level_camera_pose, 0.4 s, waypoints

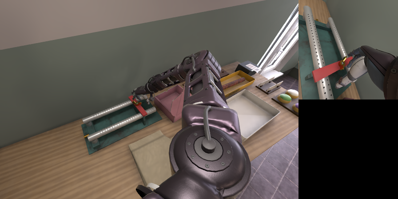R -52 606 544, -4 100 6, -92 -6 38, 64, tips 13 -10 103, 17 85 105, 3 46 105, -12 107 94, -28 97 79. Base. Head -54 48. Camera 773, 0 74 67, 100 0 0
R487651386496600506408494538064t500500500i500500500m500500500r500500500l500500500 B500500500 E500500

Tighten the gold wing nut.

R487653388498600504400497506064
